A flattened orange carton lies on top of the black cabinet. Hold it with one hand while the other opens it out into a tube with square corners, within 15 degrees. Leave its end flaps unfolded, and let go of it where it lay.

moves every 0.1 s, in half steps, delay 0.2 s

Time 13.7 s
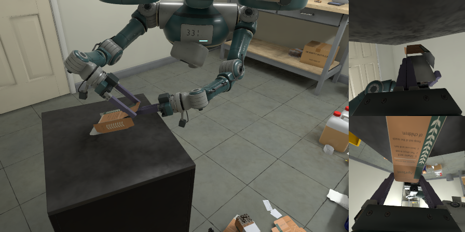C534 R472619430574567495507500600068e440590486 L466628439405531506493498400000e558602477

hold
hold
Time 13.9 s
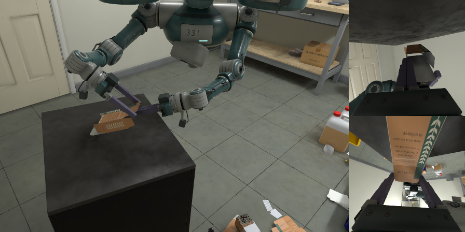C534 R472619430574567495506501600068e440590486 L466628439405531507492498400000e558602477

L500500500500498500524
hold
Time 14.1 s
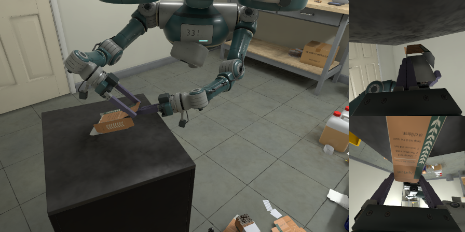C534 R472619430574567495506501600068e440590486 L466628439405531507492498400000e558602477

hold
hold
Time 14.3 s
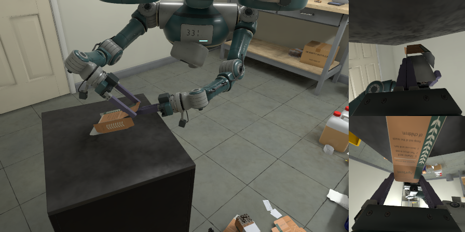C534 R472619430574567495506500600068e440590486 L466628439405531506493498400000e559602478

hold
hold
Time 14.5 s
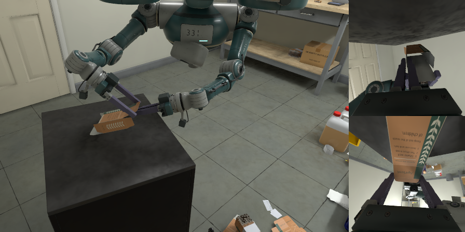C534 R472619430574567495506500600068e440590486 L466628439405531506493498400015e559602478

L504500499
L522494497
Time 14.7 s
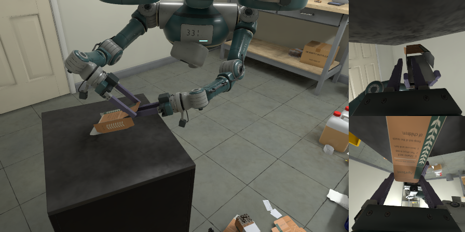C534 R472619430574567495506500600068e440590486 L466628439405531506493498400024e559602478

L546486496
L567480496e567512496
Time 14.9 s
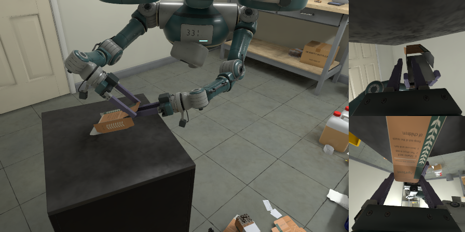C534 R472619430574567495506500600068e440590486 L468628439405531506493498400024e560603478

R499500496 L575476496e571510497
R494504483501508504500 L569478496e561506499
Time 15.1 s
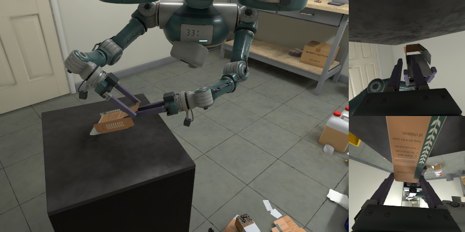C534 R472619430574567495506500600068e440590486 L474626438405531505494498400024e567604477

R487508468502518508500 L554482497500502502500
R478512454502530512500 L530488498
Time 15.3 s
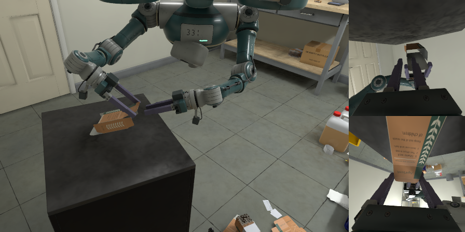C534 R472620429574567494508500600068e440589486 L481624438405531505494498400024e573605478

R473518442503538516500
R471524441504546520500
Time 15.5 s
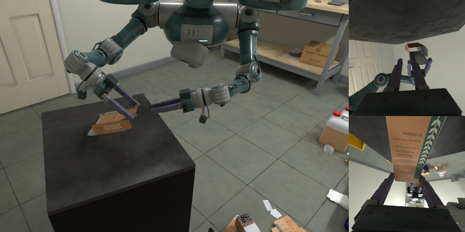C534 R470621425570570488517499598068e440589485 L485622438405531506493498400024e576605478

R473530442507550523500
R476536452511552522500
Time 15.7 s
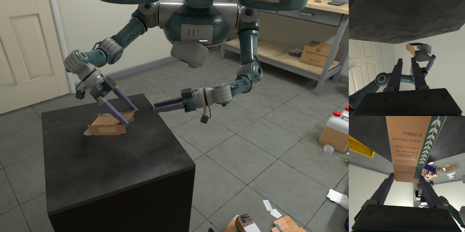C534 R467623419563575479532499595068e441588484 L485622438405530506493498400024e576605478

R480538461510552520500
R484538475510548516500
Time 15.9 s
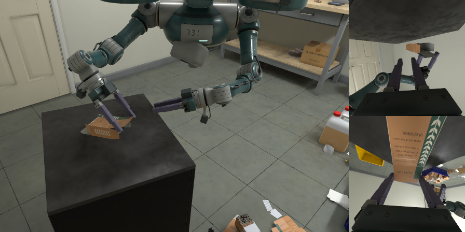C534 R464626413552580472548499587068e442589484 L485622438405530506493498400024e576605478

R488538482509542512500
R493542487508532507500
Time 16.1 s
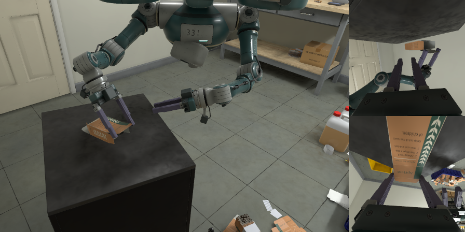C534 R463630411542584466563500578068e442591485 L485622438405530506493498400024e576605478

R496546491503522503500
R497548497
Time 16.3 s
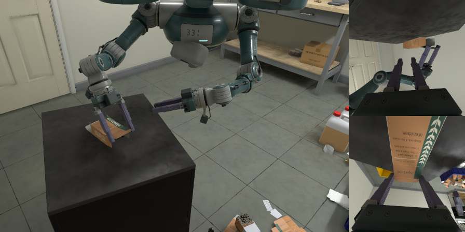C534 R462634409536586464572500570068e444593485 L485622438405530506493498400024e576605478

R498544498500504500500
R500534500
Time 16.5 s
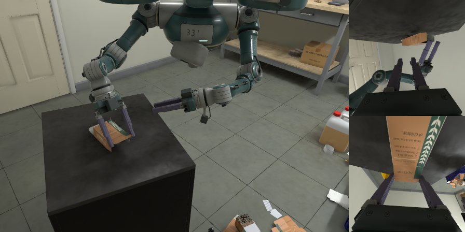C534 R462639409533587463575500566068e444595486 L485622438405530506493498400024e576605478

R500524500
R500514500
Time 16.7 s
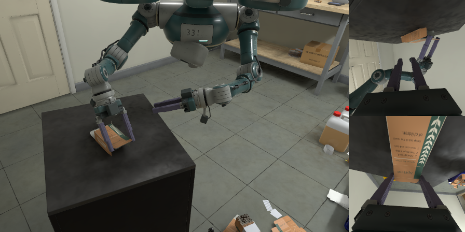C534 R462643409534587463575499566068e445596486 L485622438405530506493498400024e576605478

hold
hold
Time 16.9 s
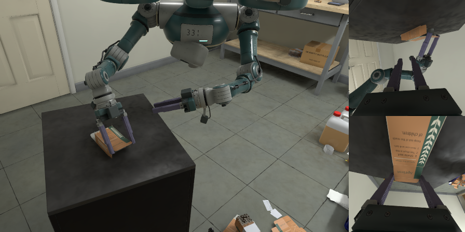C534 R462645408533587463575500566068e446596486 L485622438405530506493498400024e576605478

hold
R498500500500500500512
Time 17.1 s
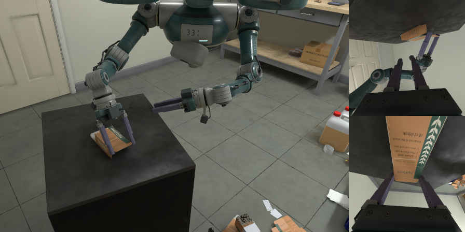C534 R462645408533587463575500566068e446596486 L485622438405530506493498400024e576605478

hold
hold
R500500500
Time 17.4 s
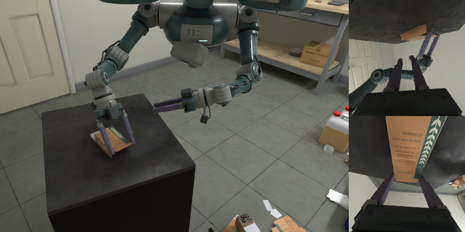C534 R461645409533587463575500566072e446596486 L485622438405530506493498400024e576605478

hold
hold
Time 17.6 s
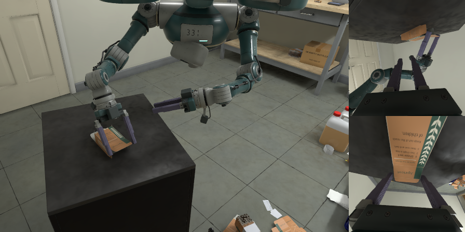C534 R461645409533587463575500566080e446596486 L485622438405530506493498400024e576605478

R500488500
R500464502
R495436507
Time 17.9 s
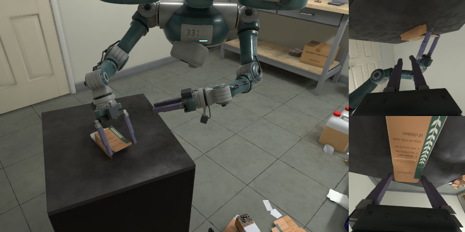C534 R461644409533587463575500566080e445596486 L485622438405530506493498400024e576605478

R486414513 L500500500
R480412521
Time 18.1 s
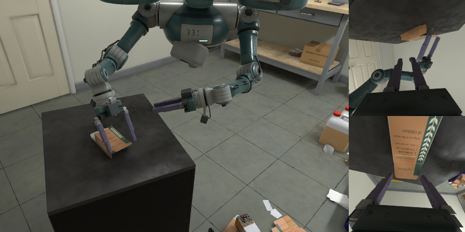C534 R461636409533587462575500566080e444595487 L485622438405530506493498400024e576605478

R477426525
R483452524
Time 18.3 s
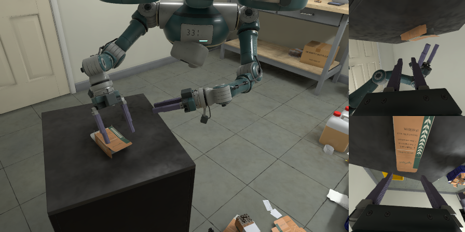C534 R458627412533587462575500566080e441592487 L485622438405530506493498400024e576605478

R491476514
R497490505
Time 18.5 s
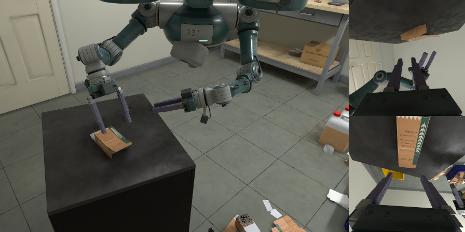C534 R457623414533587462575500566080e438591488 L485622438405530506493498400024e576605478

hold
hold
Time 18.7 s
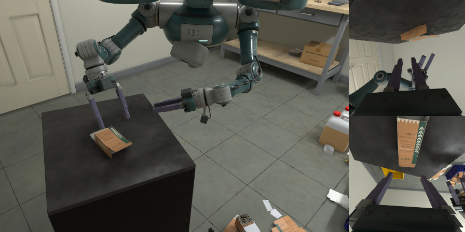C534 R457622414533587463575500566080e438591488 L485622438405530506493498400024e576605478

hold
hold
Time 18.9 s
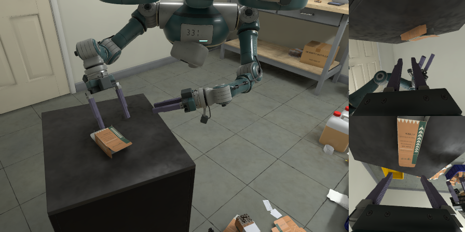C534 R457622414533587463575500566080e438590488 L485622438405530506493498400024e576605478

hold
hold
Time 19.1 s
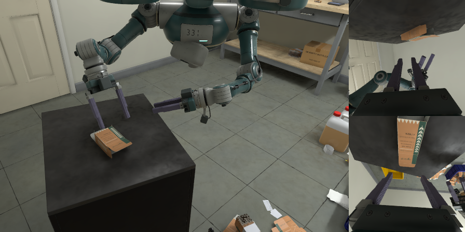C534 R457622414533587463575500566080e438590488 L485622438405530506493498400024e576605478

hold
hold
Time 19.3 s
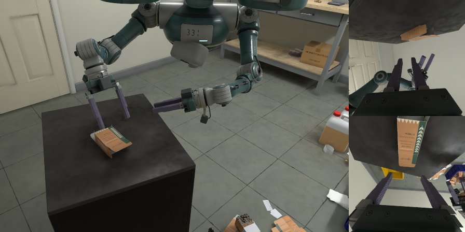C534 R457622414533587463575500566080e438590488 L485622438405530506493498400024e576605478

hold
hold
